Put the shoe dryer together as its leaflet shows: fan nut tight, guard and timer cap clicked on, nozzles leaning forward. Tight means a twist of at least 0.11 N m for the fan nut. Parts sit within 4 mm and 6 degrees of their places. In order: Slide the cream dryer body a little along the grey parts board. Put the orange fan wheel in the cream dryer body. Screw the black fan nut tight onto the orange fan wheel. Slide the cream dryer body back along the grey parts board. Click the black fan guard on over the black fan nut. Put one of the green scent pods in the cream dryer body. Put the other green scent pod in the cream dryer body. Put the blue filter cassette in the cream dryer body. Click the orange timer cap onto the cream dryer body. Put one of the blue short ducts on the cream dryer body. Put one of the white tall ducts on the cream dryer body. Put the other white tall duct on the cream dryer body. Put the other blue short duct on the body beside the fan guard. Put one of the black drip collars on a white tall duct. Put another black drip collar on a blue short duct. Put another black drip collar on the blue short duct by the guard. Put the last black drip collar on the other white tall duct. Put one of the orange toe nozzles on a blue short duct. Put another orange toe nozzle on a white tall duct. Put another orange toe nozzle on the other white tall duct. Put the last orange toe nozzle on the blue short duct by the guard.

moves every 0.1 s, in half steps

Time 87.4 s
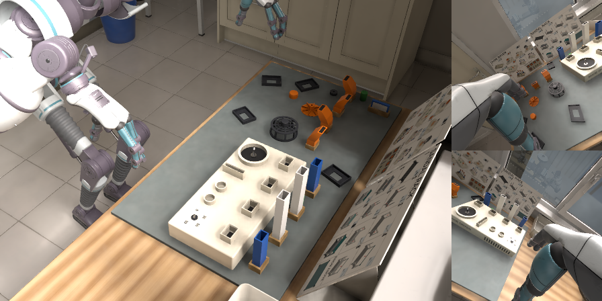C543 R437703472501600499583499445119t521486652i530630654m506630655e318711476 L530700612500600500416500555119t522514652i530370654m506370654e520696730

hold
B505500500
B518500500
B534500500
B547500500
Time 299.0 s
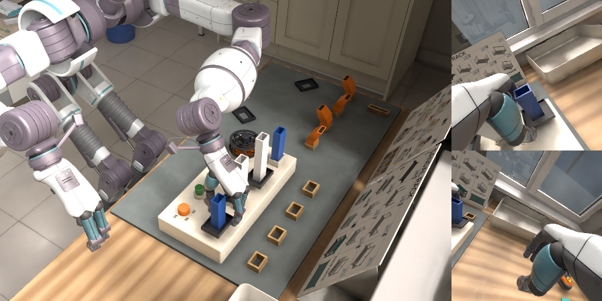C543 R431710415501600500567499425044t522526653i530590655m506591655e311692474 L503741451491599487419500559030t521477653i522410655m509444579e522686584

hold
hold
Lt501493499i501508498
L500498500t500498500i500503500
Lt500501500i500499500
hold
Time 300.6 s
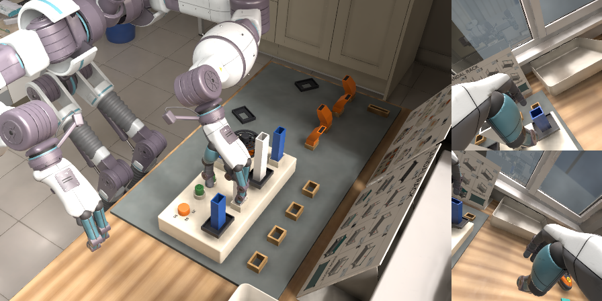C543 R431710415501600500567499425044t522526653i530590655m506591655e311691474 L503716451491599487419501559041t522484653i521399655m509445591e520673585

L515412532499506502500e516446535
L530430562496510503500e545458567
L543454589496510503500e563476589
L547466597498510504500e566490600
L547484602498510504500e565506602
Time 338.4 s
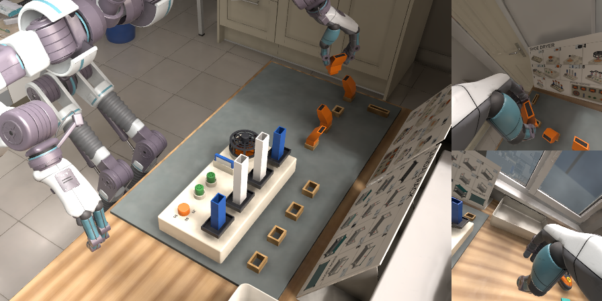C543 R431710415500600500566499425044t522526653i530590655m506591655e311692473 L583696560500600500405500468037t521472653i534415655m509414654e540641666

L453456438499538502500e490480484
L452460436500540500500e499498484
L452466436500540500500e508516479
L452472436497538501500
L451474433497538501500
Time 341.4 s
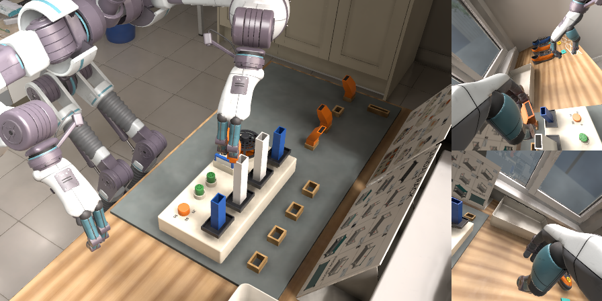C543 R431710415500600500566499425044t522526653i530590655m506591655e311692473 L505689458500600500521500598037t521472653i534415655m509414654e524662593

L462538447500540500500e453512443
L463538453498538499500e454514444
L470546462498534499500e462522452
L479544471498530499500e467516459
L488548483500524500500e477522471
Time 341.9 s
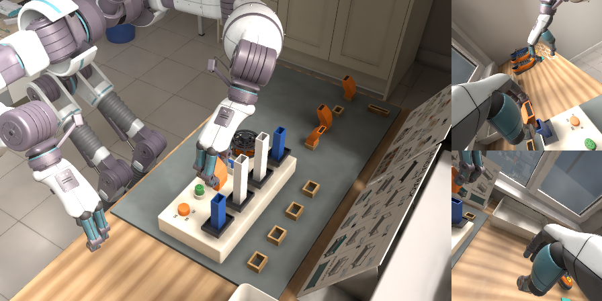C543 R431710415500600500566500425044t522526653i530590655m506591655e311692473 L498699448500600500549500587037t521472653i534415655m509414654e513667579

L496538491500516500500e487518485
L499526497500508500500e496514494
Lt503480495m500509497e499504497
hold
L499500502
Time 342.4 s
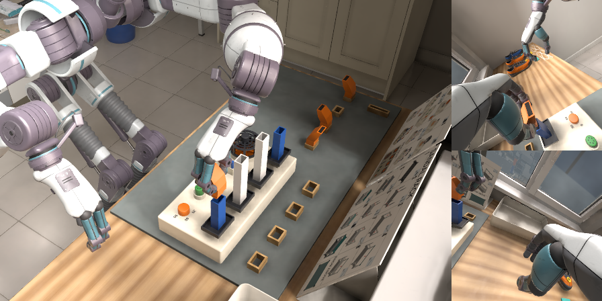C543 R431710415501600500566499425044t522526653i530590655m506591655e312692473 L497704447500600500555500583036t522472653i534415655m509414654e512670577

hold
L501506498505500498500
L503510495509498496500
L500508496508498497500
hold
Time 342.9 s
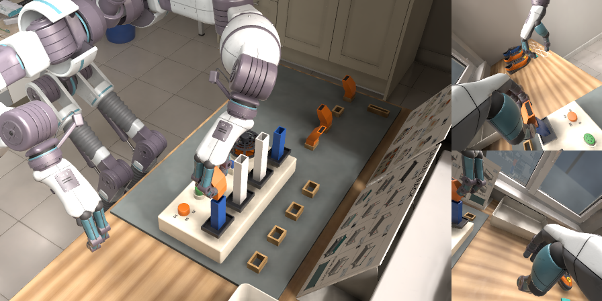C543 R431710415501600500566499425044t522526653i530590655m506591655e312692473 L497705447502600504554495584036t522471653i534415655m509414654e509669574

L500502500
L502508501
L500512500
L500514500
L500516500
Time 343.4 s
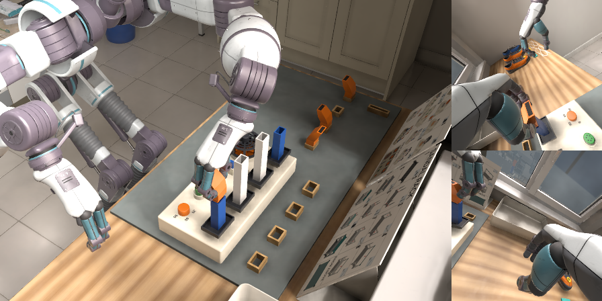C543 R431710415501600500566499425044t522526653i530590655m506591655e311692473 L498708447502600505554495584036t522471653i534415655m509414654e509670574

L500518500
L500516500
L500514500
hold
hold
Lt501485497i499509498m500507498
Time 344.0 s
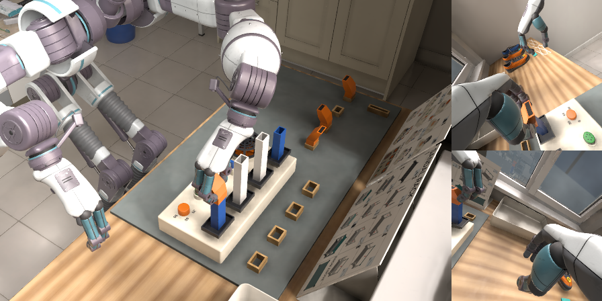C543 R431710415501600500566499425044t522526653i530590655m506591655e311692473 L498711447502600504554495584036t522471653i534415655m509414654e510672575

Lt500495499i500503499m500502499
L500500500t500501500i500499500m500499500
hold
Li500499500m500499500
Lt500501500i500499500m500499500
Lt500502500i500497500m500497500
Lt500507500i500491500m500493500
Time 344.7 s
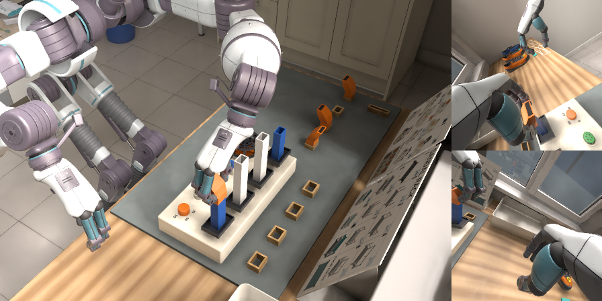C543 R431710415501600500566499425044t522526653i530590655m506591655e311692473 L498711447502600504554495584043t522475653i534411655m509411654e510672575

Li500492500m500493500
L500498500t500504500i500495500
L500488500
L499472497
L497450496
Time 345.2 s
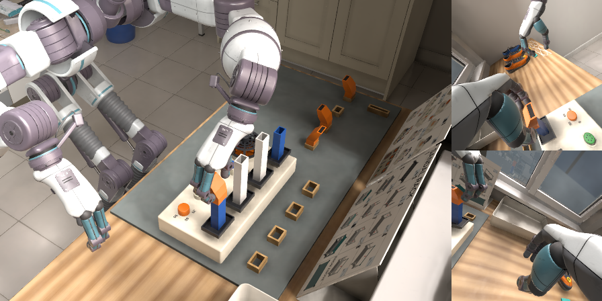C543 R431710415500600500567499425044t522526653i530590655m506591655e311692473 L497707447502600504554496584055t522480653i534404655m509405654e509671574

L498438499500498500500e481464493
L503446504500488500500e498462513
L508464511500474500500e520462528
L519480521500466500500
L526488529498462499500
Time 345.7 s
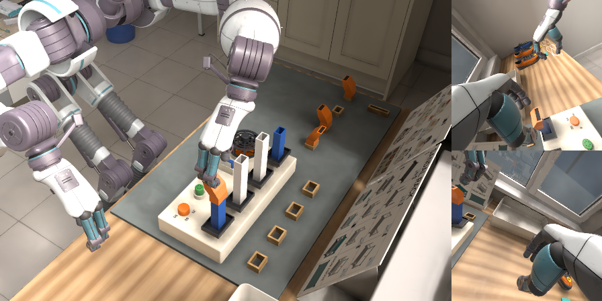C543 R431710415501600500566499425044t522526653i530590655m506591655e311692473 L499697448501600505541495591055t522480653i534404655m509405654e511662578

L530494535498460499500
L528496538497460501500
L530498539499462502500
L533500541500462500500e530460557
L535500542500462500500e523454556
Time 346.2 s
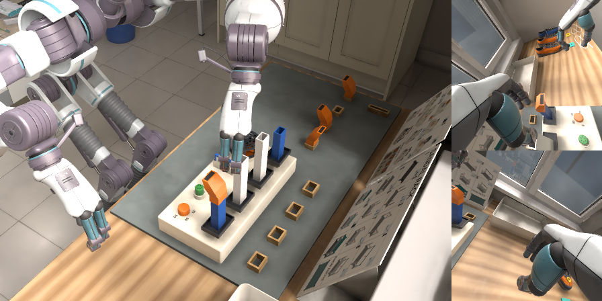C543 R431710415501600500567499425044t522526653i530590655m506591655e311692473 L507696458500600504507496600055t522480653i534404655m509405654e522654594

L534500544500460500500e519454556
L533502546500460500500e516460553
L533502546498462499500e512458548
L536504545500462500500e513470547
L538504546500460500500e518488540
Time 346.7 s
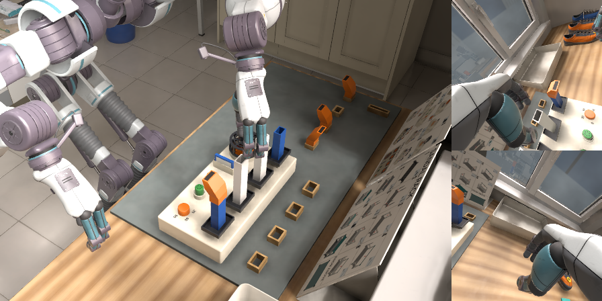C543 R431710415501600500567499425044t522526653i530590655m506591655e311692473 L516696470499600502471497596055t522480653i534404655m509405654e526643608

L538506546500460500500e521500535
L538506546500462500500e521506533
L537506547501462498500e516500530
L537506547501462498500e517506529
L537506547501460498500e518512527
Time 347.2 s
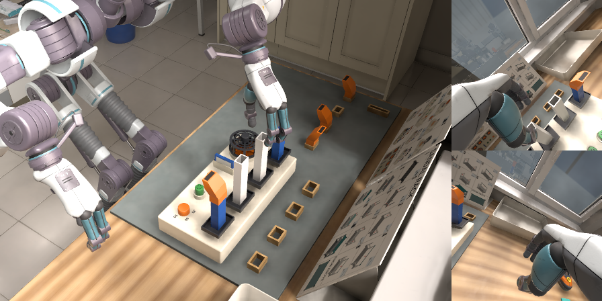C543 R431710415501600500567499425044t522526653i530590655m506591655e311692473 L526698483498600501437498578055t522480653i534404655m509405654e531644617

L537510547500460500500e514506525
L539512546500462500500e506490523
L538512548503462499500
L537510547503462499500
L537512547501460498500
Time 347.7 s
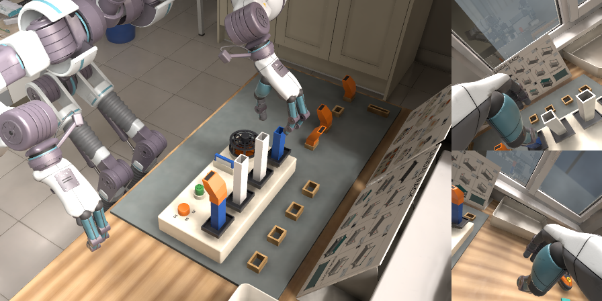C543 R431710415501600500567499425044t522526653i530590655m506591655e311692473 L536701496498600500414498551055t522480653i534404655m509405654e534643624

L537514547501460498500
L538516548501462498500e499486515
L538516548502462501500
L537516547502462501500
L537518547503460499500
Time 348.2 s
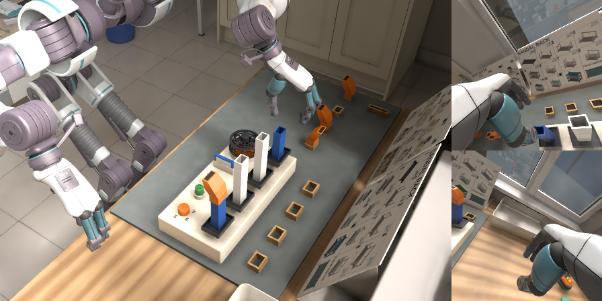C543 R431710415501600500566499425044t522526653i530590655m506591655e311692473 L546705508498600499402498518055t522480653i534404655m509405654e535641628

L539518546503460499500
L538520546501462498500e501498507
L538522546501462498500e501498507
L535522546503462499500e503502504
L536524545503460499500e505508503
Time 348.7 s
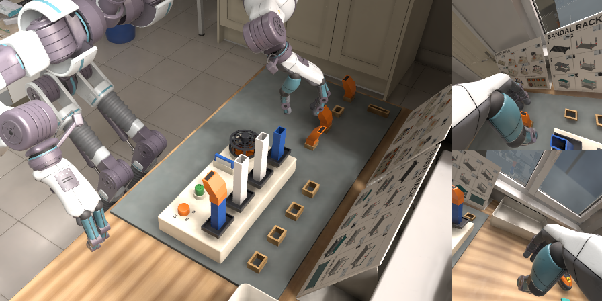C543 R431710415501600500566499425044t522526653i530590655m506591655e311692473 L556710520499600499402499483055t522480653i534404655m509405654e536642631

L536526545503460499500e505510503
L537528543503460499500e505512503
L535530542500462500500e506512501
L533532541500462500500e503506499
L532536543503462499500e502506496
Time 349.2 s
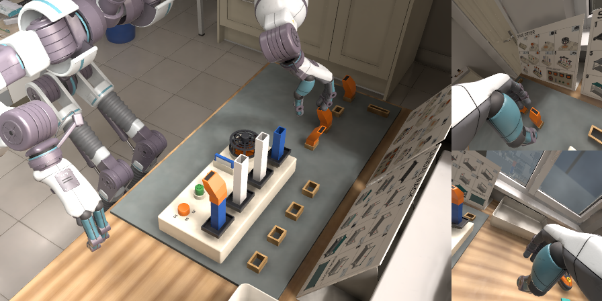C543 R431710415501600500566499425044t522526653i530590655m506591655e311692473 L565718532500600498414499449055t522480653i534404655m509405654e537644632

L531540540503460499500e504514496
L530546538503460499500e508524493
L530552535503462499500e511532492
L524554528502464501500e510534489
L517556520500468500500
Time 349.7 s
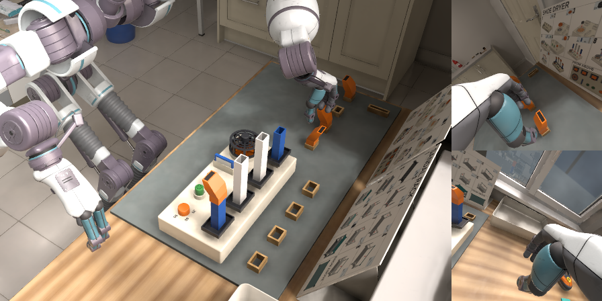C543 R431710415501600500567499425044t522526653i530590655m506591655e311692473 L572731540500600499436499423055t522480653i534404655m509405654e539651630

L509554513501474498500
L505544507501482498500
L503526504
L500510500500498500500
hold
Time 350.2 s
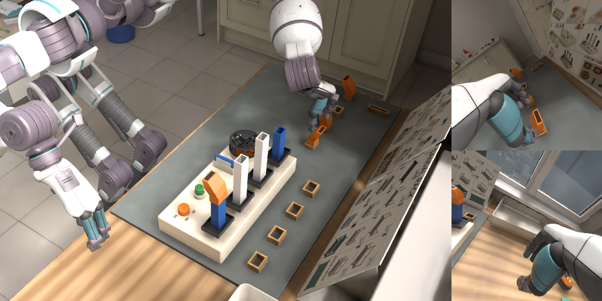C543 R431710415501600500566499425044t522526653i530590655m506591655e311692473 L573739542501600500445500417055t522480653i534404655m509405654e541657628

hold
L499516497
L499534497
L499548497501498503500e502518492
L500548500
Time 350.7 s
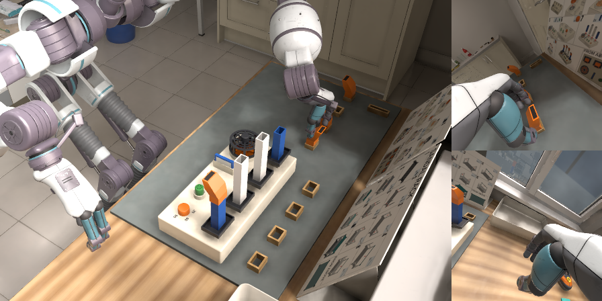C543 R431710415501600500566499425044t522526653i530590655m506591655e311692473 L573745541500600500445500416055t522480653i534404655m509405654e541660626

L500542500500500500500
L500534500
L500516500
hold
hold
L502500501t500497501i500502500m500501501
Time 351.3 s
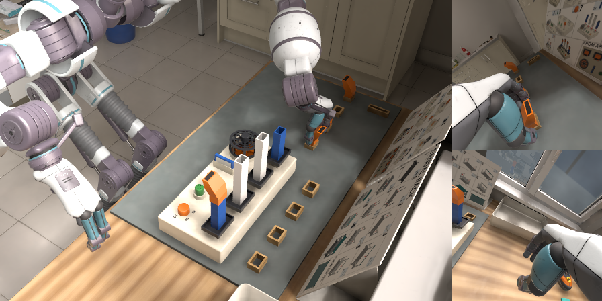C543 R431710415501600500567499425044t522526653i530590655m506591655e311692473 L573751541500600500445500416055t522480653i534404655m509405654e542663625

Lt500494501i500505500m500504501
Lt500494500i500505500m500505500
Lt500495500i500505500m500506500
Lt500495500i500505500m500506500
Li500506500m500505500
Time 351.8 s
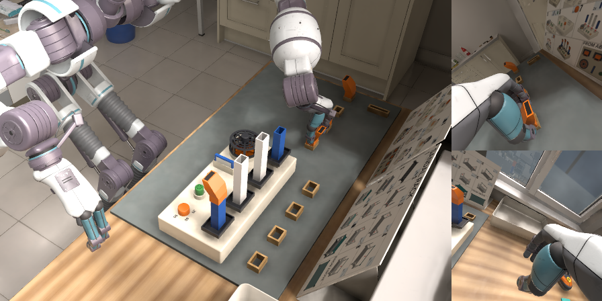C543 R431710415501600500566499425044t522526653i530590655m506591655e311692473 L573752541500600500445500416041t522473653i534411655m509411655e542663625

Lt500496500i500506500m500506500
Lt500496499i499502499m500502499
Lt501487497i499505499m499505498
Lt501479495i499508498m499508497
L498498499t501479495i499510498m499510497
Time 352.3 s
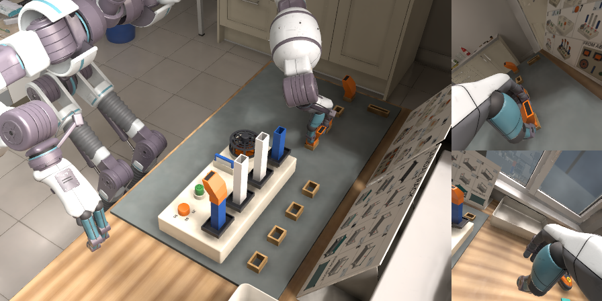C543 R431710415501600500566499425044t522526653i530590655m506591655e311692473 L573752541500600500445500416037t522470653i534413655m509413655e542663625

L498488499t501479495i499512498m500511497
L500476500i499512497m500512496
L500464500
L498452499500504500500t502479495
L499434497500508500500e492462512
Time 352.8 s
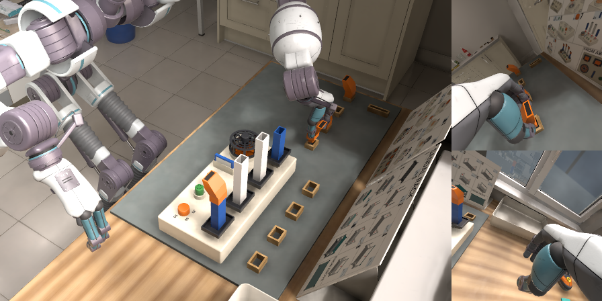C543 R431710415501600500566499425044t522526653i530590655m506591655e311692473 L573745541500600500444500417036t521470653i534414654m510414654e542660627

L497416496500514500500e488450514
L493402492500520500500e485442517
L487394489500526500500e483440521
L484390483500532500500e481440520
L480394477500536500500e480446517
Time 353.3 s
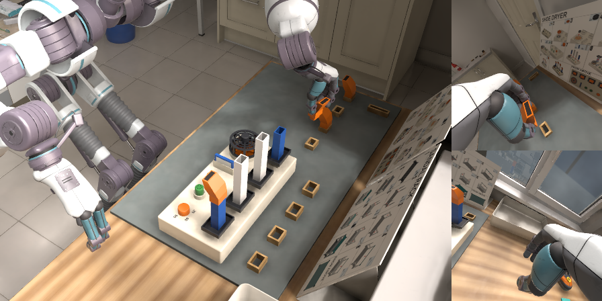C543 R431710415501600500567499425044t522526653i530590655m506591655e311692473 L571720539500600500429500429036t521470653i534414654m510414654e538646631

L478406473500538500500e481452515
L476418472500538500500e482458513
L475426470500538500500e485464513
L473436469500538500500e487470509
L471444468500538500500e488474510
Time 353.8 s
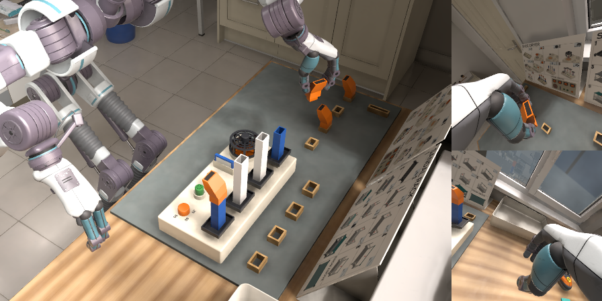C543 R431710415501600500566499425044t522526653i530590655m506591655e311692473 L564698532500600500409500458036t521470653i534414654m510414654e533635634

L472450466499538502500e490480511
L472454466499538502500e493484510
L472460466498540499500e496488509
L470466465498540499500e503500508
L470468465499538502500e513520504
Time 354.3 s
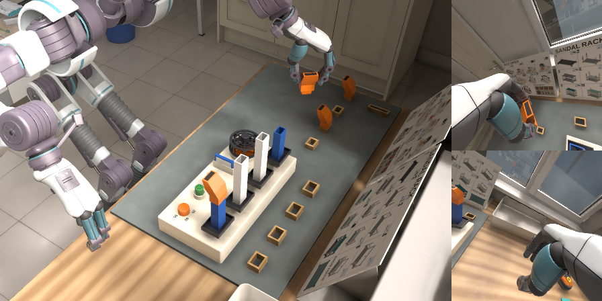C543 R431710415501600500567499425044t522526653i530590655m506591655e311692473 L557687523501600500400501492036t521470653i534414654m510414654e532631636

L472472466499538502500e514522503
L473476464498538499500e515526501
L469478464498540499500e517532497
L469480464499540502500
L469482464499538502500t503478495i498510498m499511497
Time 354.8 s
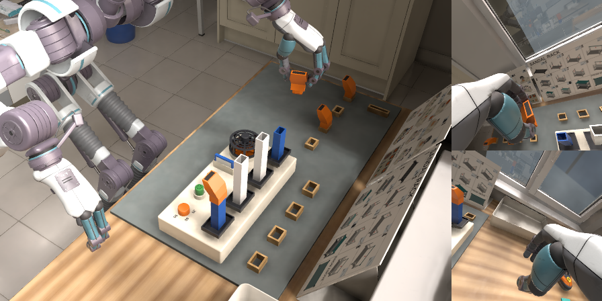C543 R431710415501600500566499425044t522526653i530590655m506591655e311692473 L549680514500600500404500527036t521470653i534414654m510414654e535638635

L470484462500538500500
L470486462498538499500
L470488462497538501500
L470490465499538502500e502508492
L470494465499540502500
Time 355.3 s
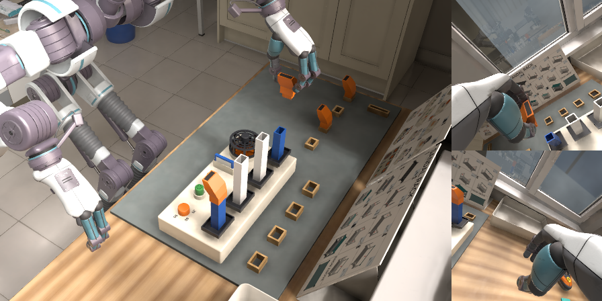C543 R431710415501600500566499425044t522526653i530590655m506591655e311692473 L541677504501600500419500558036t522470653i533414655m509414655e536641633

L469494464497540501500
L470496462497538501500
L471498463500538500500
L470500465500538500500e502518479
L469500464499540502500e502520479
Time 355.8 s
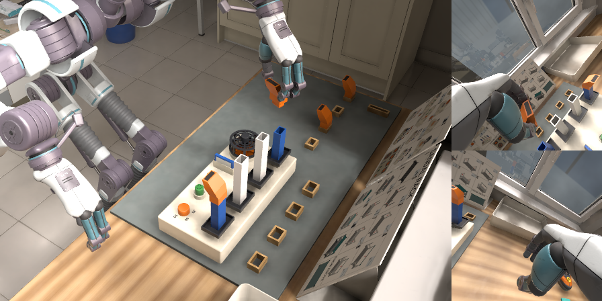C543 R431710415500600500566499425044t522526653i530590655m506591655e311692473 L533676494501600500444500583036t522470653i533414655m509414655e536645628

L469502464499540502500e501522476
L470504465499538502500
L471506463499538502500
L471508463499538502500
L472508466498538499500
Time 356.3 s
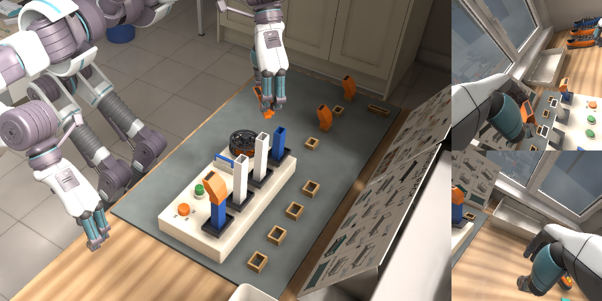C543 R431710415500600500566499425044t522526653i530590655m506591655e311692473 L525677485500600500476500597036t522470653i533414655m509414655e536652620

L470510465498538499500
L471512468500538500500e491524460
L472516466499540502500e487514462
L474516467499540502500t501479495e487516464
L475518470500538500500
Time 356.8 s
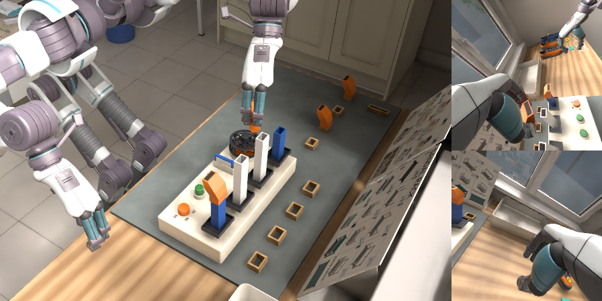C543 R431710415500600500566499425044t522526653i530590655m506591655e311692473 L518680476500600500512500599036t522470653i533414655m509414655e534658610

L475520470500538500500
L476524472500538500500
L479528474500538500500
L484526479500536500500
L486528484500532500500
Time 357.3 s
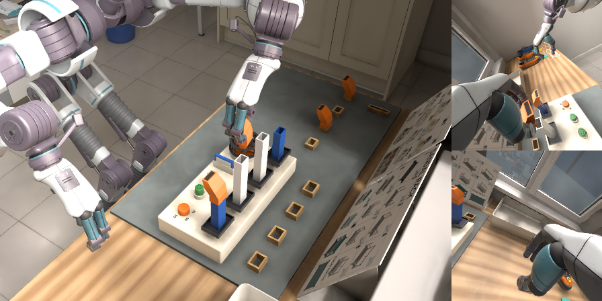C543 R431710415500600500566499425044t522526653i530590655m506591655e311692473 L512686469500600499544500590036t522470653i533414655m509414655e529667598

L491528491500524500500
L496526496502514501500
L498516499502506501500e498502495
L498506499500502500500e499498502
hold
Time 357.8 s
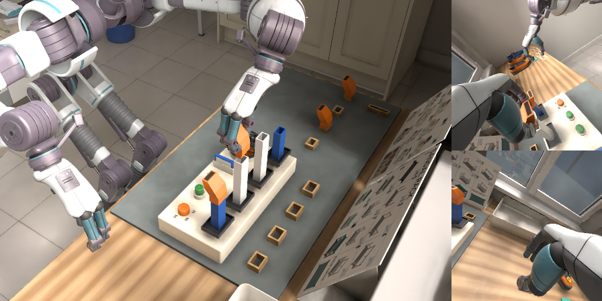C543 R431710415501600500567499425044t522526653i530590655m506591655e311692473 L511691468500600500555500583036t522470653i533414655m509414655e528670595

hold
L503508499502502501500
L504512497503502499500
L502514496
L500510500
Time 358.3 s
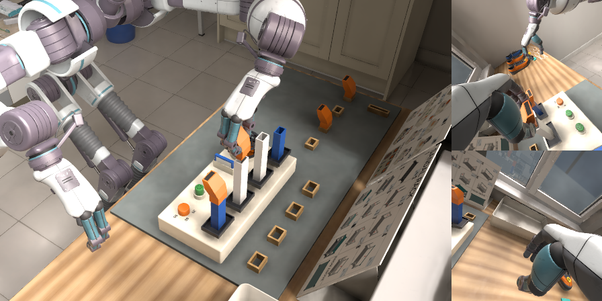C543 R431710415501600500566499425044t522526653i530590655m506591655e311692473 L511693468500600501556499583036t522470653i533414655m509414655e527671594

L501512503
L502512501
L501516498
L498518499
L500518500
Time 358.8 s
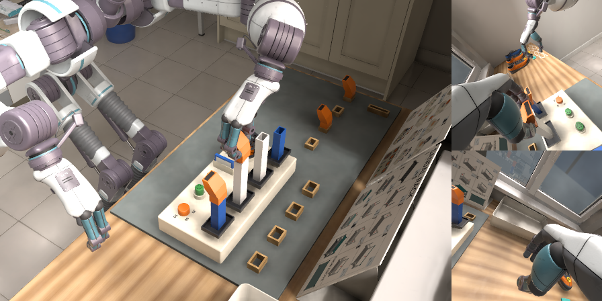C543 R431710415501600500566499425044t522526653i530590655m506591655e311692473 L511697468500600501556499583036t522470653i533414655m509414655e528674594

L500516500
hold
Lt500479495
hold
hold
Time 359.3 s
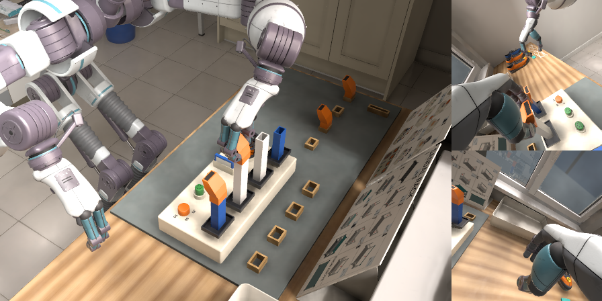C543 R431710415501600500566499425044t522526653i530590655m506591655e311692473 L511699468500600501556499583035t521470653i533414655m509414655e529675594

Lt500489498i500505499m500505499
L500500500t501500500i500499500m500501500
Lt501501500m500499500
Li500499500
Lt500500499i500499500m500499500
